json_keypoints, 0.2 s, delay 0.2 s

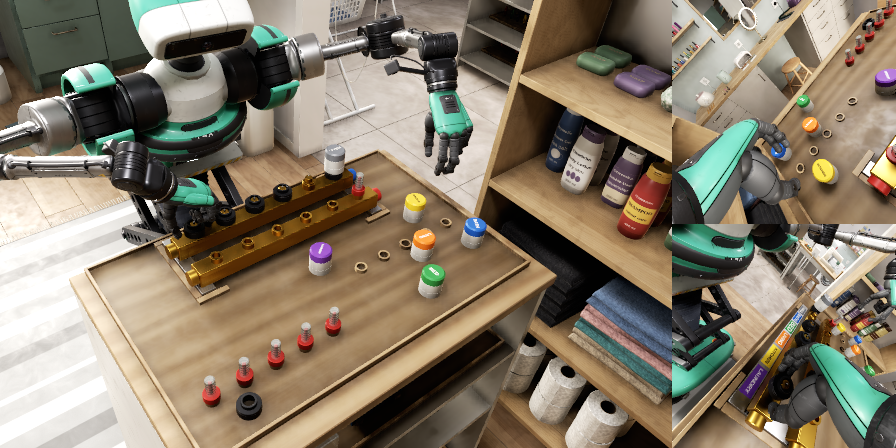R 401 -157 940, 0 -1 -100, -13 99 -1, 47, tips 15 16 124, 24 77 125, 6 78 125, -10 40 66, -22 40 59. L 575 306 1023, 0 -1 -100, -94 33 0, 47, tips 15 -16 124, 24 -78 125, 6 -78 125, -10 -40 66, -21 -39 59. Base. Camera 1216 -487 1707, -57 49 -66, 60 80 6
{"right": {"points": [400.7, -156.3, 1059.5, 405.0, -190.2, 939.7, 396.4, -123.9, 939.3], "thumb": [14.9, 15.9, 124.1], "index": [23.8, 77.3, 125.2], "middle": [6.4, 78.1, 125.4], "ring": [-9.7, 40.3, 65.7], "little": [-21.6, 39.7, 58.8]}, "left": {"points": [574.7, 307.3, 1143.0, 542.8, 317.6, 1022.9, 606.4, 295.2, 1023.1], "thumb": [15.4, -15.6, 124.2], "index": [23.9, -78.2, 125.4], "middle": [6.3, -77.7, 125.3], "ring": [-9.6, -40.3, 65.9], "little": [-21.0, -39.2, 59.5]}, "base": [0.0, 0.0, 0.000]}

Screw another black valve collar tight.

{"right": {"points": [402.1, -156.7, 1059.8, 430.1, -176.1, 939.9, 375.1, -138.0, 939.6], "thumb": [14.6, 16.2, 124.1], "index": [23.8, 77.5, 125.2], "middle": [6.3, 78.0, 125.3], "ring": [-9.7, 40.4, 65.9], "little": [-20.6, 38.7, 59.8]}, "left": {"points": [574.9, 307.6, 1142.9, 542.9, 317.8, 1022.8, 606.6, 295.3, 1022.9], "thumb": [15.7, -15.5, 124.1], "index": [23.9, -78.6, 125.0], "middle": [6.2, -78.4, 125.5], "ring": [-9.6, -40.3, 65.7], "little": [-20.8, -39.3, 59.5]}}
